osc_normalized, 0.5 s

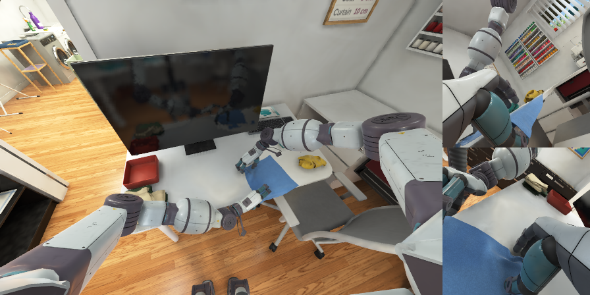R 611 -217 295, 1 0 -100, -25 97 0, 57, tips 22 20 153, 30 96 155, 6 97 154. L 437 -273 273, 43 -70 -57, -29 49 -82, 64, tips 21 -16 153, 30 -100 154, 6 -100 155. Base. Head -5 48. Camera 102 -7 1073, 67 -6 -74, -9 -100 0

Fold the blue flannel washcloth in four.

[-0.001, -0.005, -0.001, -0.003, 0.000, 0.013, 0.05, -0.007, 0.000, 0.000, 0.006, -0.002, -0.004, 0.000, 0.000, 0.000, -0.054, 0.009, -0.001, 0.000, 0.000, 0.000, 0.13, 0.002, -0.032, 0.000, 0.000, 0.022, 0.000, 0.000, 0.026, 0.000, 0.000, 0.000, 0.000, 0.000, 0.000]
